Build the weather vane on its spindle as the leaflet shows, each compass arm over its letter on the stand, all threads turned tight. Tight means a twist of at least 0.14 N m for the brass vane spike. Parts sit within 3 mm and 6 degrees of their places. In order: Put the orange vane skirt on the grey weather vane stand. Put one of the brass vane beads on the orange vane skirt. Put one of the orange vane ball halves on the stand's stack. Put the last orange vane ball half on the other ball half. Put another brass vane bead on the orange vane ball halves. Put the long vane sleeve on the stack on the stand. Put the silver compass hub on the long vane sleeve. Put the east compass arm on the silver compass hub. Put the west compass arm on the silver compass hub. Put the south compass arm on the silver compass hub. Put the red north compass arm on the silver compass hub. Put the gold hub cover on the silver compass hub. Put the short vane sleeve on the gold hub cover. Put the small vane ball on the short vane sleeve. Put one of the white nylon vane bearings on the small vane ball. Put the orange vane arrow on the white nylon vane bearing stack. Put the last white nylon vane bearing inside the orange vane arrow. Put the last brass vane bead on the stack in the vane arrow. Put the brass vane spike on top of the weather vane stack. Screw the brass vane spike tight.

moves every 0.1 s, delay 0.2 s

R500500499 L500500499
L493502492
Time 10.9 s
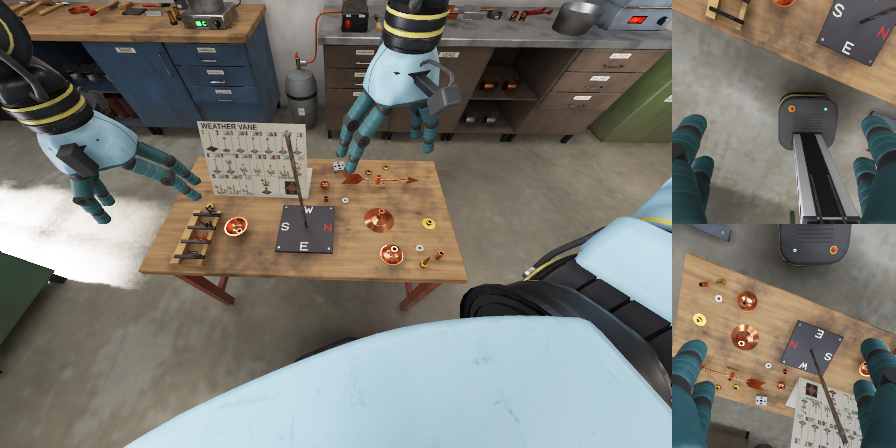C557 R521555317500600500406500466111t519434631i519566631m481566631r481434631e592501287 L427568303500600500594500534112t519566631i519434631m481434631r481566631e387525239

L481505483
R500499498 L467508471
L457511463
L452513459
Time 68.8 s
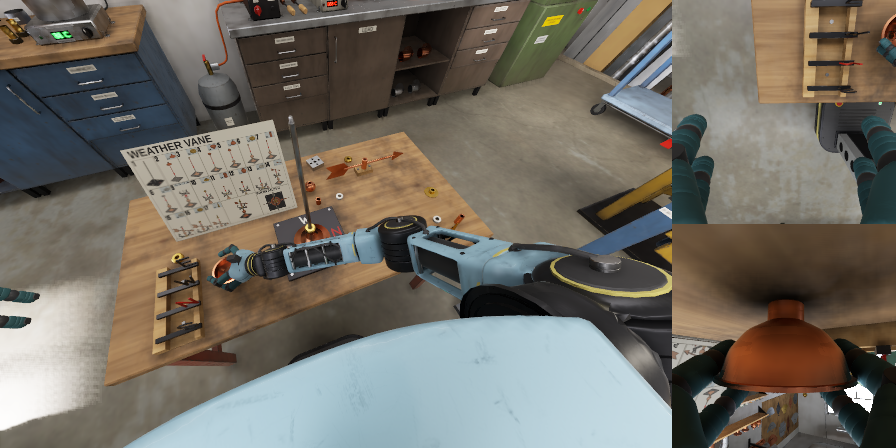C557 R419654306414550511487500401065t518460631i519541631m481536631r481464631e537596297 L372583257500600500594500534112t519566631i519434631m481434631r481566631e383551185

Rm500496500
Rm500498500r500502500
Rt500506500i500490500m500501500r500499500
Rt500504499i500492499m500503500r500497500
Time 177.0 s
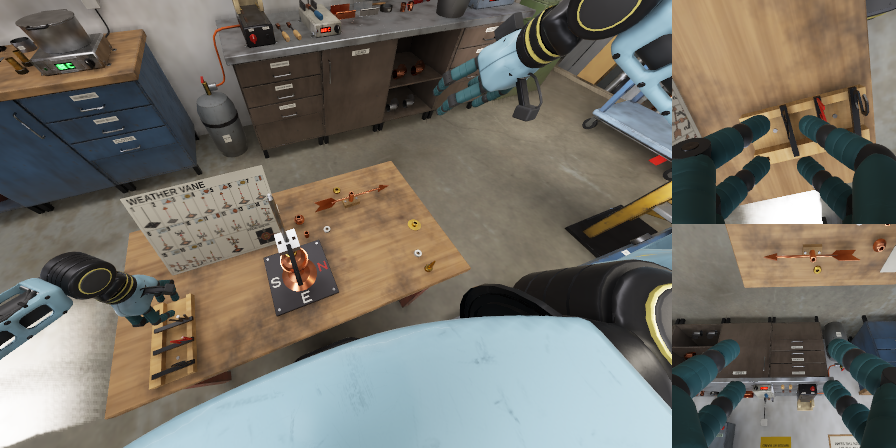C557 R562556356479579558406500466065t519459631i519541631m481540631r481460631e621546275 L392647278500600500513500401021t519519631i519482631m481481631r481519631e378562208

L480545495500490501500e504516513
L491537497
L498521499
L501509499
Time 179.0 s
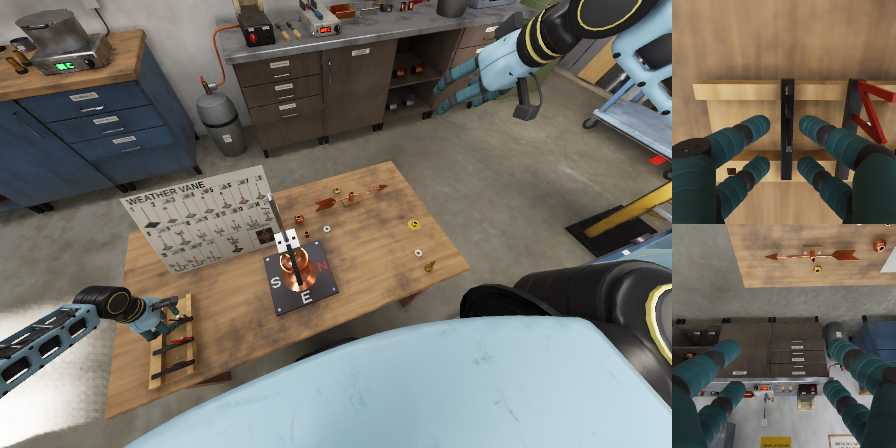C557 R562555356479579558406500466065t519459631i519541631m481540631r481460631e621546275 L378678274501600499535499407021t519519631i519482631m481481631r481519631e382573215

L500511498
hold
L500501499
Lt500495500i500504500m500505500r500496500
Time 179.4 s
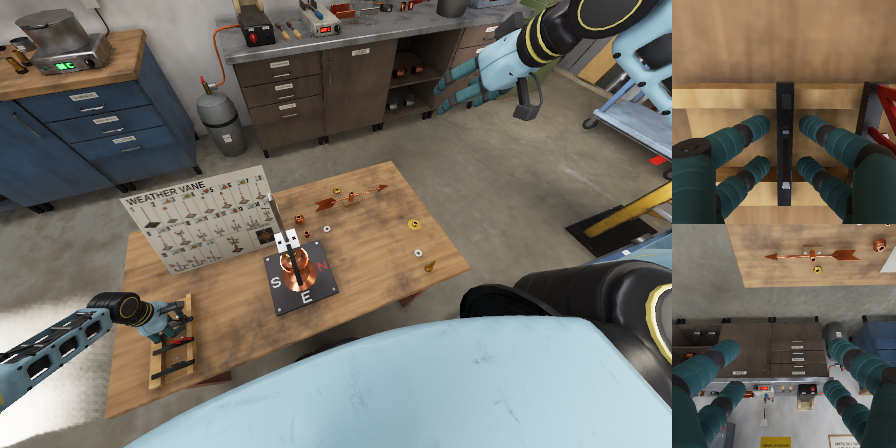C557 R562555356479579558406500466065t519459631i519541631m481540631r481460631e621546275 L378685273500600500535499406021t519519631i519482631m481481631r481519631e384578218

hold
Lt500495500i500504500r500496500
Lt500495500i500504500m500505500r500496500
Lt500495500i500504500m500505500r500496500
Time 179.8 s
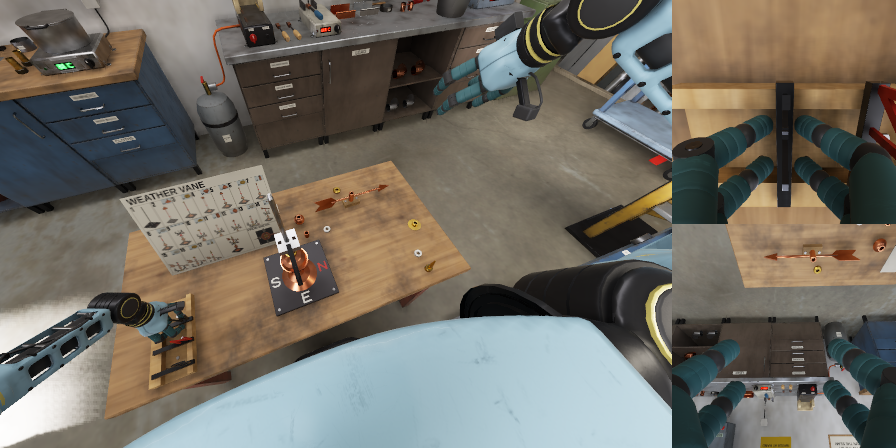C557 R562556356479579558406500466065t519459631i519541631m481540631r481460631e621546275 L378685273500600500535500406014t519515631i519485631m481485631r481516631e384578218

Lt500495500i500504500m500505500r500496500
Lt500500499i500499500m500500499r500498500
Lt500492496i500512495m500512495r500489495
Lt500484492i500523488m500523488r500478489
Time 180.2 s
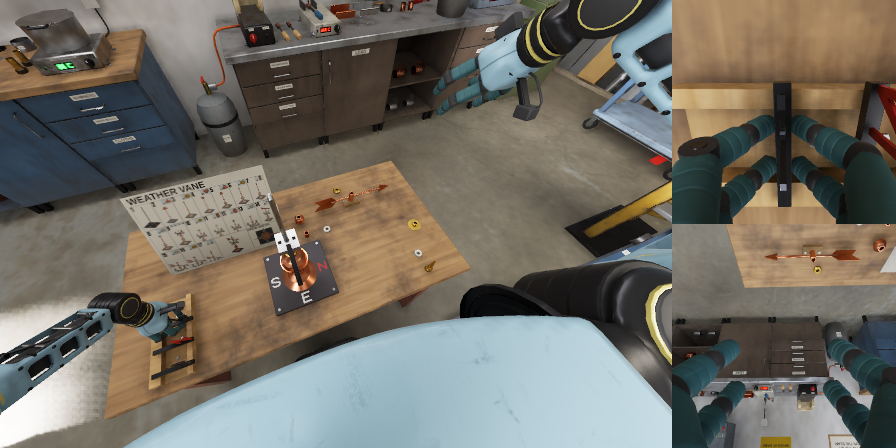C557 R562556356479579558406500466065t519459631i519541631m481540631r481460631e621546275 L377685273500600500535500406009t519512632i519486631m481487632r481513631e384578218

Lt500479488i500531481m500531481r500470482
Lt500480489i500530482m500530482r500472483
Lt500481490r500472483
hold
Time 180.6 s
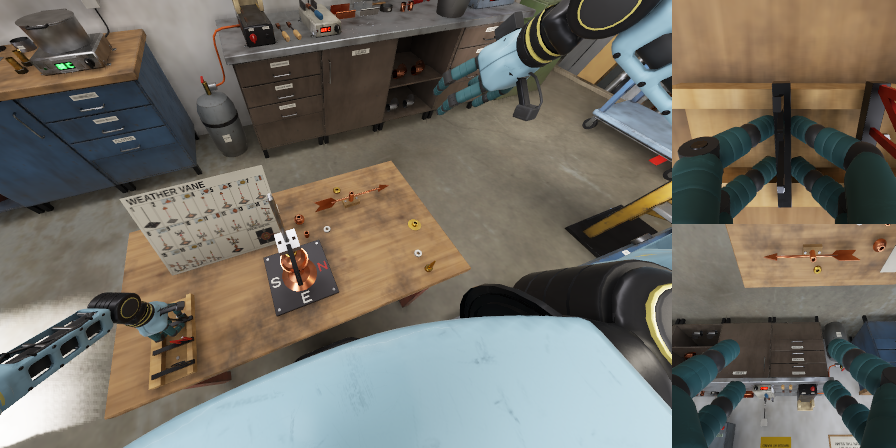C557 R562556356479579558406500466065t519459631i519541631m481540631r481460631e621546275 L378685273500600500535500406006t519510630i519488630m481489631r481511630e384578218

hold
L500484499
L500468500
L500454500
L503450501500498500500
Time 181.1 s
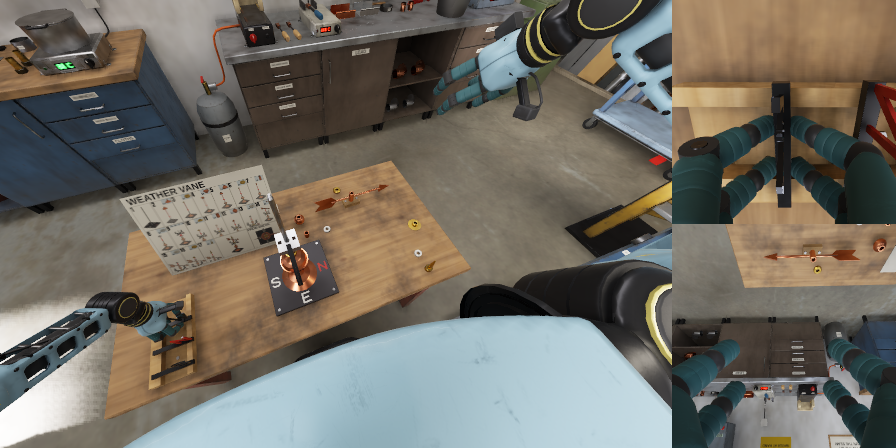C557 R562556356479579558406500466065t519459631i519541631m481540631r481460631e621546275 L377682273500600500536500407006t519510630i519488630m481489631r481511630e384577217

L511450508500494500500
L522453516500489500500
L533458525500483500500
L541462530500479499500e500498517
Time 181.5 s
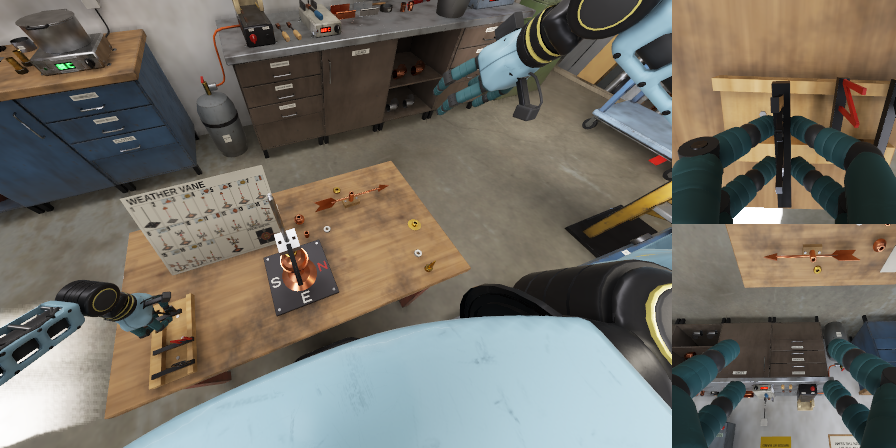C557 R562555356479579558406500466065t519459631i519541631m481540631r481460631e621546275 L380665275499600500540501408006t519510630i519488630m481489631r481511630e380568212

L544464533500477499500
L545465534500477499500
L545465534500477500500
L546466534500477500500
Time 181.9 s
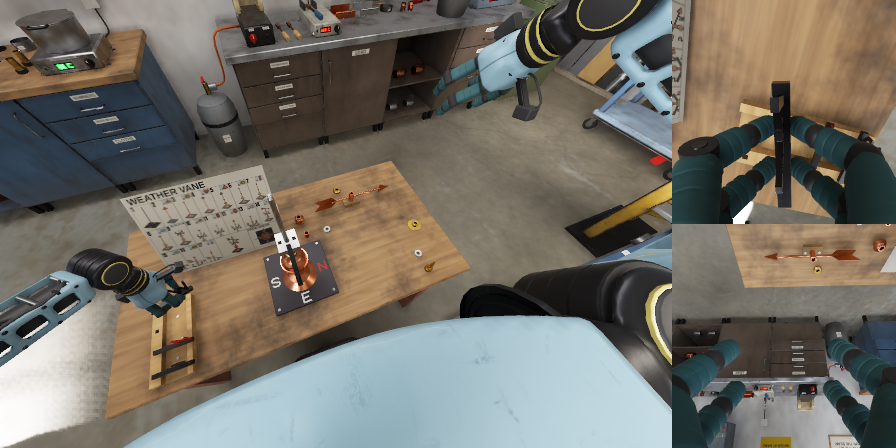C557 R562556356479579558406500466065t519459631i519541631m481540631r481460631e621546275 L394652286500600500561500421006t519510630i519488630m481489631r481511630e379567215

L545466534500477500500
L545466534500477499500
L545466534500477499500e515503542
L545466534500477500500
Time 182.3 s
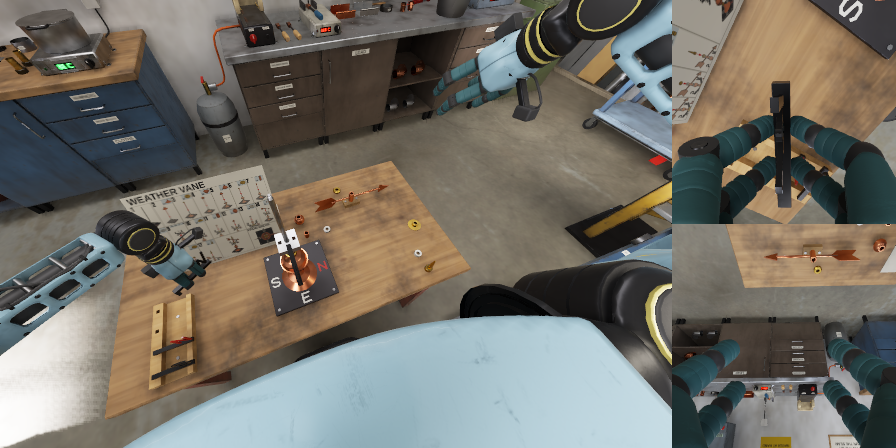C557 R562556356479579558406500466065t519459631i519541631m481540631r481460631e621546275 L410640299499600500581501442006t519510630i519488630m481489631r481511630e382570227

L545466534500477500500
L545467534500477500500
L545467534501478500500
L545467534501478500500
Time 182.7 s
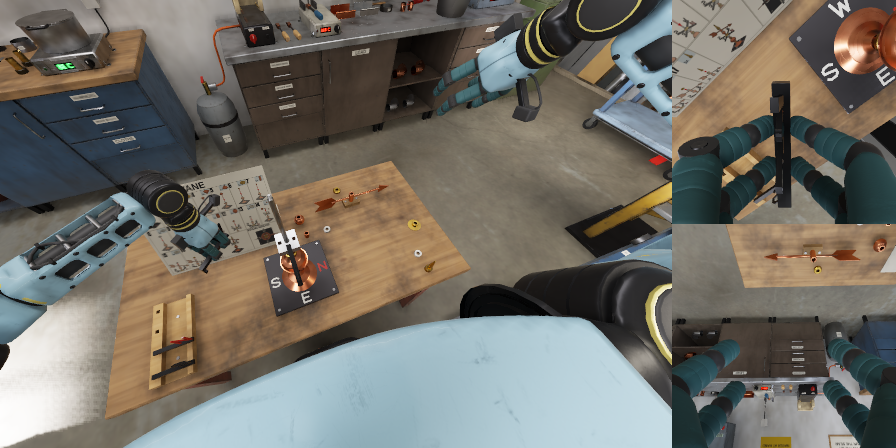C557 R562556356479579558406500466065t519459631i519541631m481540631r481460631e621546275 L426628311500600500595500467006t519510630i519488630m481489631r481511630e388571242

L544466534501478500500
L544466534501478500500e538486542
L545468534501477500500t500482491i500530482
L546474532501477500500
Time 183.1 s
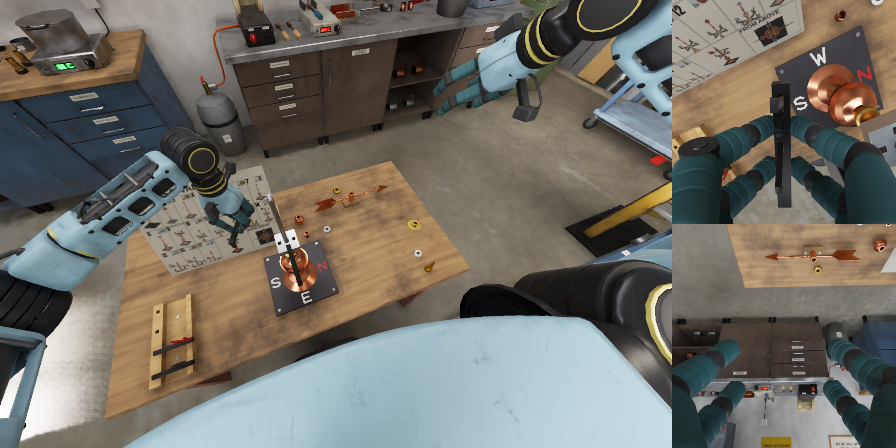C557 R562556356479579558406500466065t519459631i519541631m481540631r481460631e621546274 L442616324500600500600500495006t519510630i519488630m481489631r481511630e399570258

L543496522501478500500
L537518511501480500500
L524531499501486500500
L513531493501492500500
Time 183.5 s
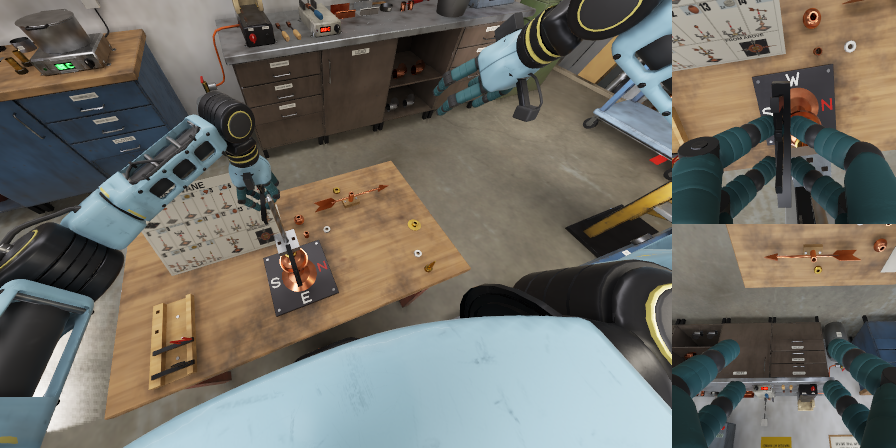C557 R561556356479579558406500466065t519459631i519541631m481540631r481460631e621546274 L458610334500600499597501523006t519510630i519488630m481489631r481511630e414565270

L504521492
hold
hold
hold
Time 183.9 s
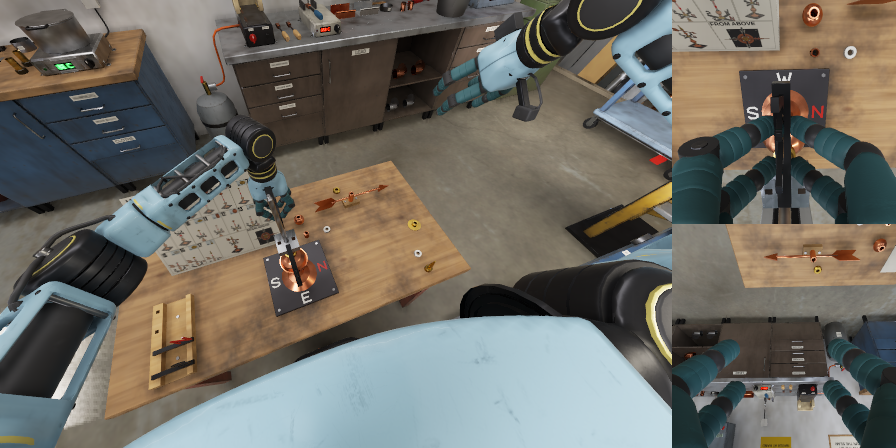C557 R561556356479579558406500466065t519459631i519541631m481540631r481460631e621546274 L463619333499600500594501533006t519510630i519488630m481489631r481511630e419570271

hold
hold
hold
hold
L498500498
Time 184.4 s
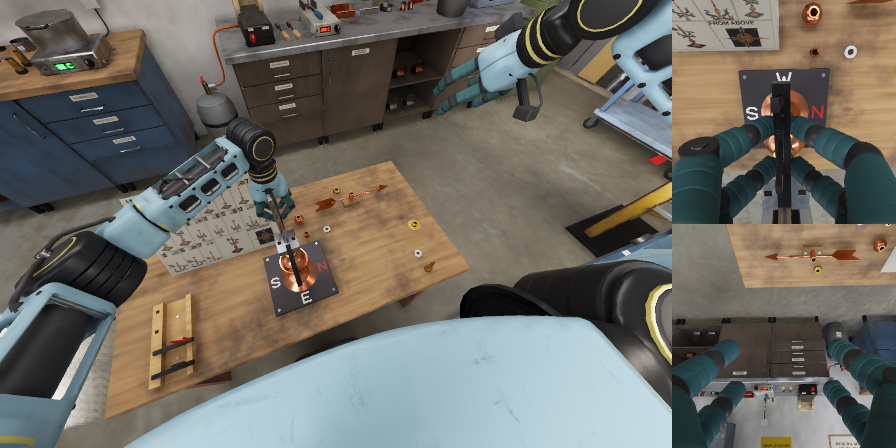C557 R561556356479579558406500466065t519459631i519541631m481540631r481460631e621546274 L463619333499600500595501533006t519510630i519488630m481489631r481511630e419571271

hold
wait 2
L499499498501499500500
L500498498t500483492i500530481m500530481
L500498497503500500500
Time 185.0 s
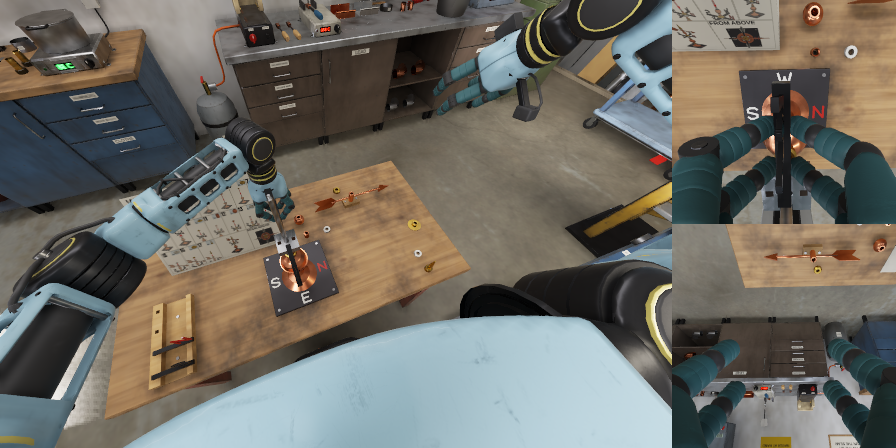C557 R561556356479579558406500466065t519459631i519541631m481540631r481460631e621546274 L462620333499600500595500532006t519510630i519488630m481489631r481511630e418571270

L500498497503500501500
L501498496504500501500
L501499496
L501501497502500501500
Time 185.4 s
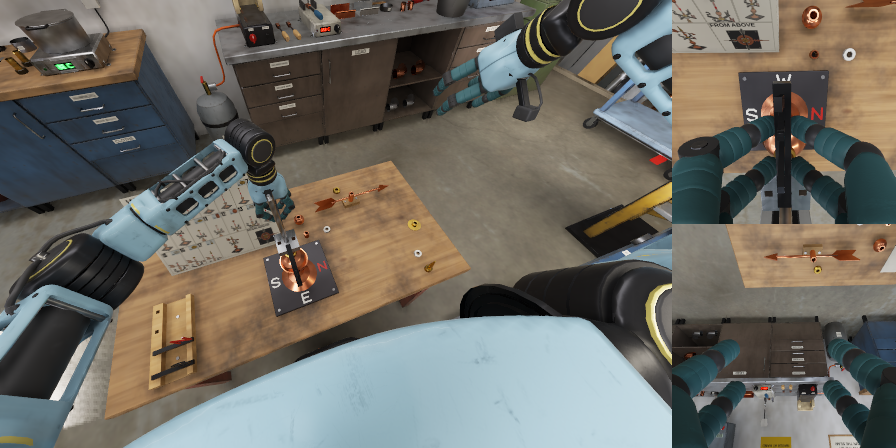C557 R561556356479579558406500466065t519459631i519541631m481540631r481460631e621546274 L463619333499600503594500533006t519510630i519488630m481489630r481511630e417571270

L500504498
L499506498
L499506499
L499506499500500499500e500499501
